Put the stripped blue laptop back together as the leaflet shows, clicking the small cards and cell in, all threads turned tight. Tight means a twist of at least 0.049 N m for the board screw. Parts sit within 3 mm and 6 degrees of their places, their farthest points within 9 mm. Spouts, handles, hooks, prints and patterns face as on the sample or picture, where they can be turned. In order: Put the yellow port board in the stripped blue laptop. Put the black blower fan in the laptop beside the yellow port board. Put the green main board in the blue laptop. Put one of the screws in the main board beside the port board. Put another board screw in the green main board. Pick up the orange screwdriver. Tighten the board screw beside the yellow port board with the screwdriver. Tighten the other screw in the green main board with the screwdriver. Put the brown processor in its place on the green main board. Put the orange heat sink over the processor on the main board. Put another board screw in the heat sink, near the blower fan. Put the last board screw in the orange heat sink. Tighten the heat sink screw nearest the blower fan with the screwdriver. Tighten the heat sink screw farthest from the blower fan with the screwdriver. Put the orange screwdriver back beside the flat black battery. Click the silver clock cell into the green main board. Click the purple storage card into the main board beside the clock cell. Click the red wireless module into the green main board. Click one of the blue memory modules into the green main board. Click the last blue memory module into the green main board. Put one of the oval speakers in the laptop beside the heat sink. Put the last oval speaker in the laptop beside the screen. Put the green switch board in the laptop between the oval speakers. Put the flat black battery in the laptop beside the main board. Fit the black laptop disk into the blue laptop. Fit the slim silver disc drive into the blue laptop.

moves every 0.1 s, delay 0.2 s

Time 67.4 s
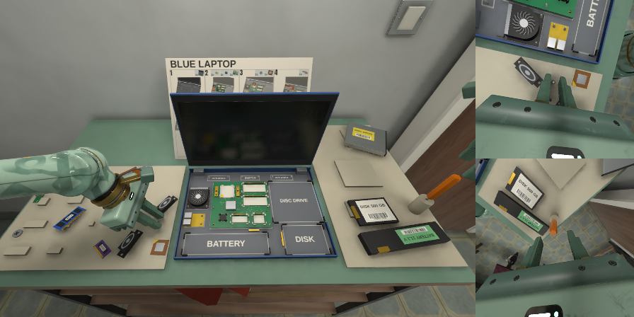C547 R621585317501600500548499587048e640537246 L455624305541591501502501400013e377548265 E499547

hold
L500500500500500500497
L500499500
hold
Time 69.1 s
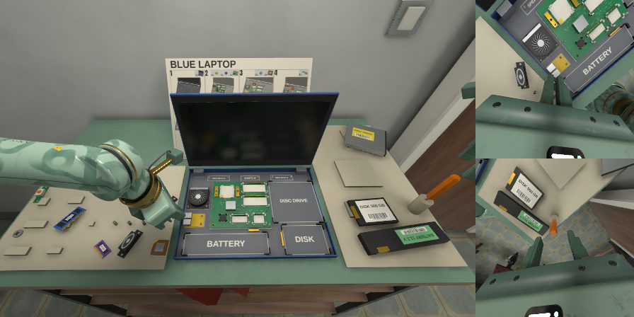C547 R621585317501600500548499587048e639537246 L470615306523595520566500425006e388541280 E499547

L527506499506457498500
L530510500507461497500
L526512500506471497500
L518513499504483497500
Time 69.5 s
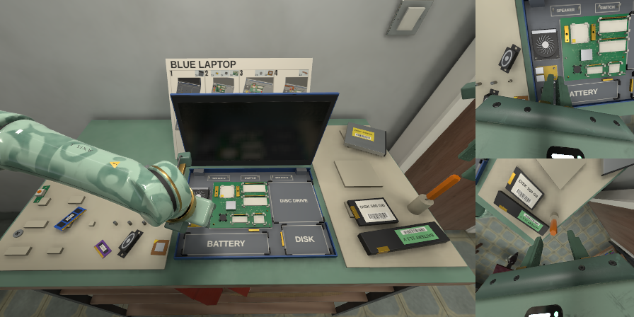C547 R621585317501600500548499587048e640537246 L481617306506593536598502479006e407541293 E499547

L508510499502492498500
L502506499
L500503500
L500501500500500500500
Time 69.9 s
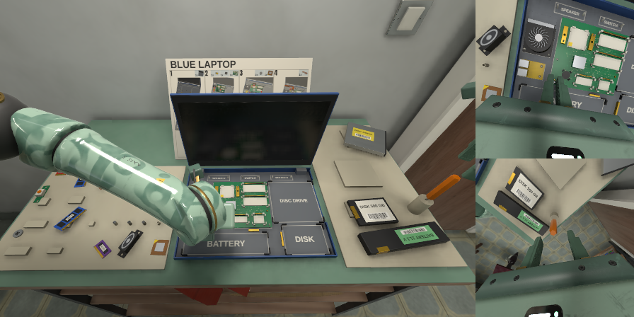C547 R621585317501600500548499587048e640537246 L488622306500591541600499502006e422545299 E499547

hold
hold
hold
L500501499
L500502499500499500500
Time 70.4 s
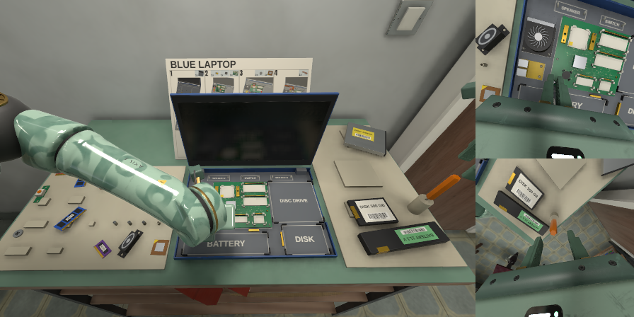C547 R621585317501600500548499587048e640537246 L488622306500591541600499502006e423545299 E499547

L500503500
L500504500
L500505500
L500504500
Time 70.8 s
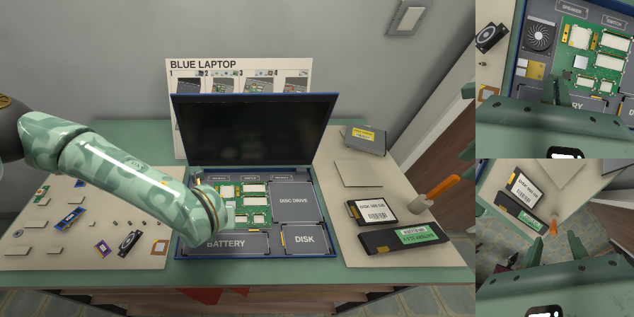C547 R621585317501600500548499587048e640537246 L488623306499591541600499503006e423546299 E499547

L499502499
L499501499
hold
hold
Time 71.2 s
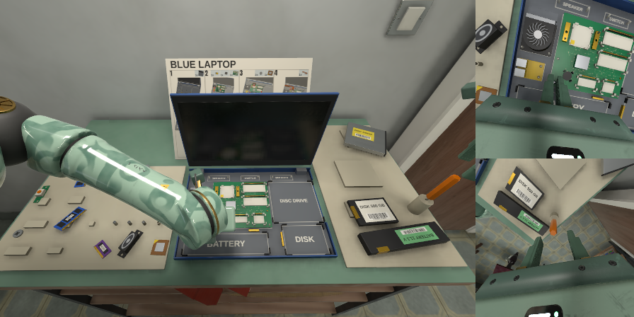C547 R621585317501600500548499587048e639537246 L488625306500591541600499502006e423548299 E499547

L500500499500500500506
L500499499
hold
hold
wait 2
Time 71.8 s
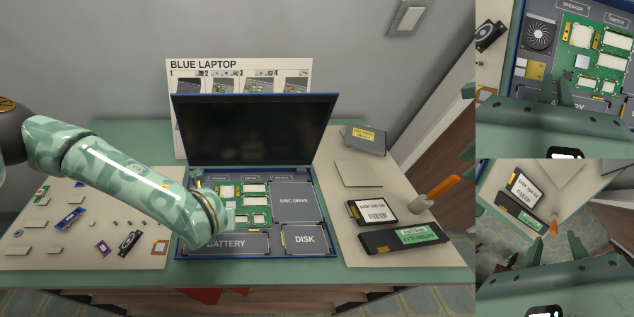C547 R621585317501600500548499587048e640537246 L488625306500591541600499503012e423548299 E499547

hold
L500497500
L500495500
L499491500
L496487499
L487484500
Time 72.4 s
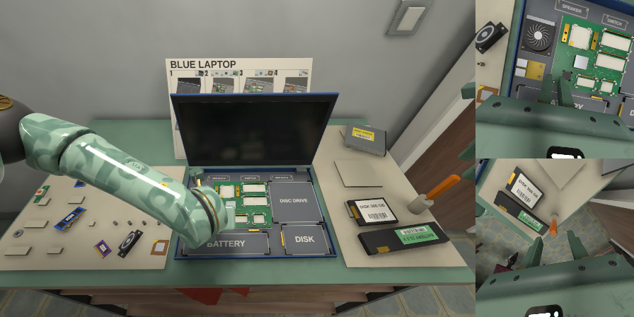C547 R621585317501600500548499587048e640537246 L488623306500591541600499502012e423547299 E499547

L475483500
L461485500
L450489500500501500504
L445494501
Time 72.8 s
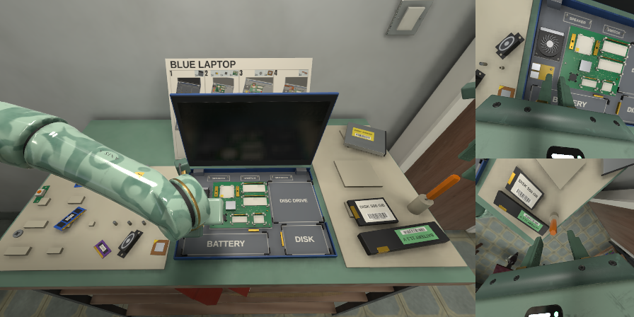C547 R621585317501600500548499587048e639537246 L480617306500591541600499502012e416542297 E499547

L445499500
L448504500
L454507501500500501500
L468509500
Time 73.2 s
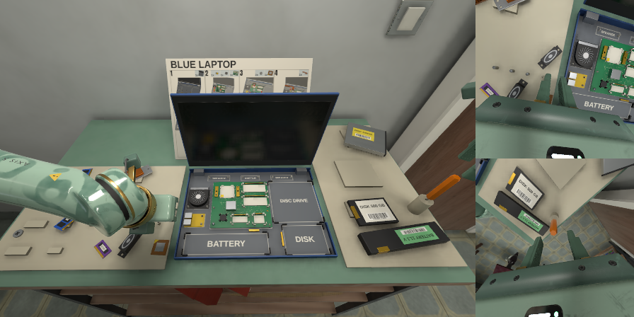C547 R621585317501600500548499587048e640537246 L457615306501591541600499501016e391540283 E499547

L481510500
L492508500
L498505500e501500501
hold
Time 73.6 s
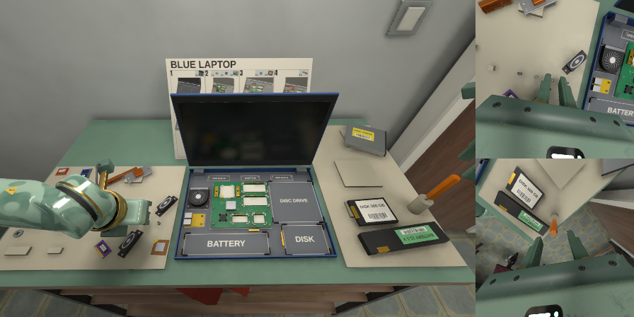C547 R621585317501600500548499587048e640537246 L444619307500591541600500501016e379543269 E499547

hold
hold
L500502500
L500505500
L500507500
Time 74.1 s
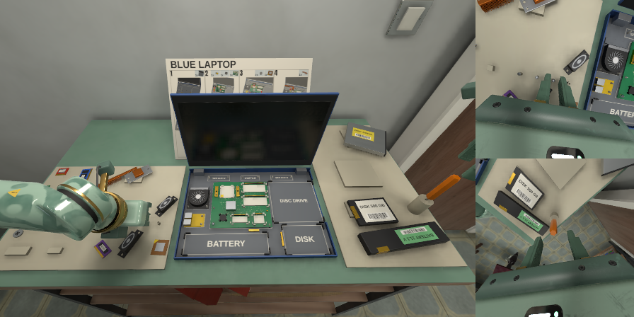C547 R621585317501600500548499587048e640537246 L444620307500591541600500501016e379543269 E499547

L500508500
L500506500
L500504500
hold
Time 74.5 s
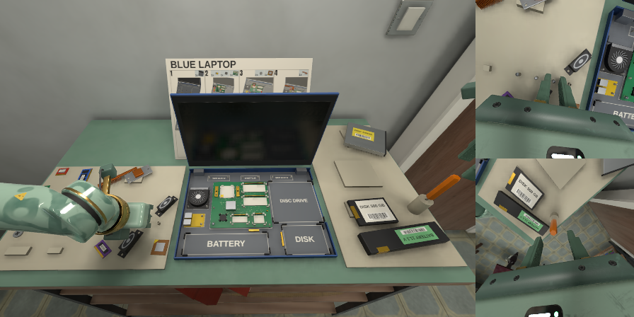C547 R621585317501600500548499587048e640537246 L444623307500591541600500501016e380545270 E499547

hold
L500500499500500500496
hold
L500499500500500500497
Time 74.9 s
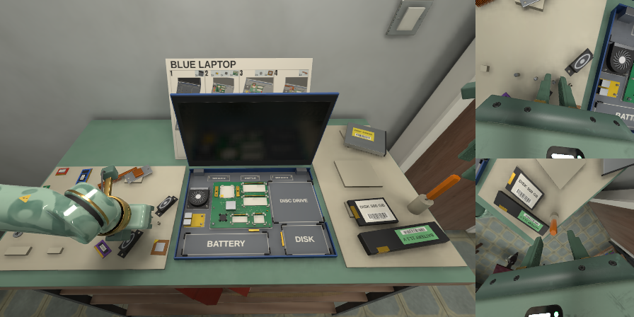C547 R621585317501600500548499587048e640537246 L444624307500591541600500501016e380545270 E499547

L500499500
L500500500500500500497
hold
hold
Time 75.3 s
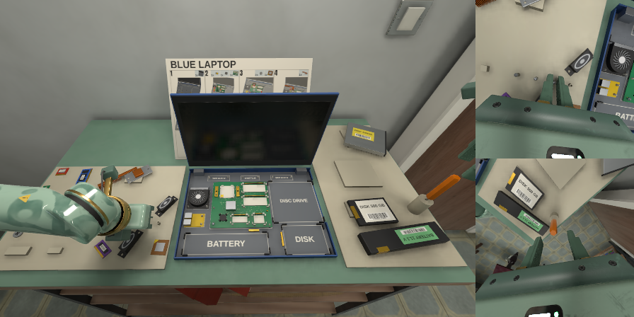C547 R621585317501600500548499587048e640537246 L444624307500591541600500501009e380545270 E499547

hold
L500497499
L500494499
L502490500
L506486501
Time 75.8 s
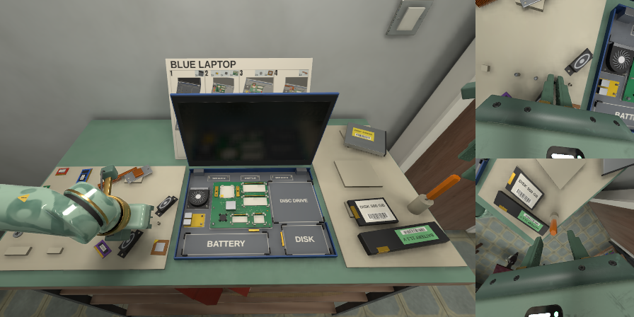C547 R621585317501600500548499587048e640537246 L444623307500591541600500501006e380545270 E499547

L519483503
L533483504e527488532
L547486505e542488543
L556491506e553492546
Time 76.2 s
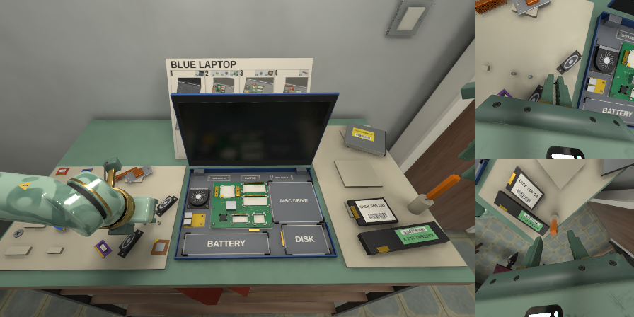C547 R621585317501600500548499587048e640537246 L450617308500591541600500501006e382542273 E499547

L561495507e562495543
L563498507e565497536
L563499506500500499500
L563500506
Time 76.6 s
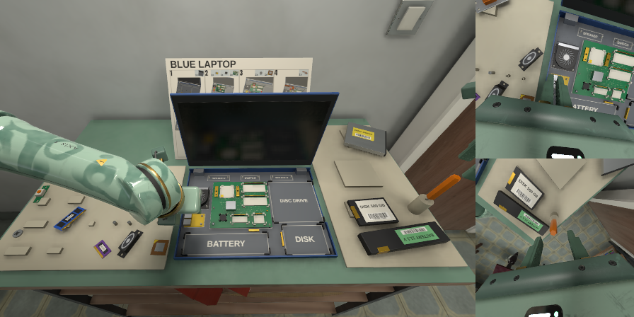C547 R621585317501600500548499587048e640537246 L474613311499591541600500502006e404538292 E499547

L561500506
L561502506
L558507506
L551512506
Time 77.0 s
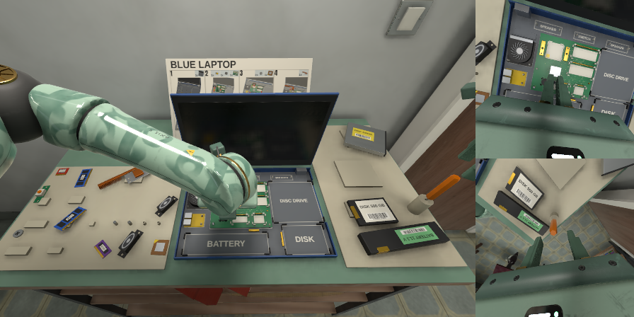C547 R621585317501600500548499587048e640537246 L498614313499591541600500502006e432539301 E499547

L537515504
L522515502
L509512502
L502507501
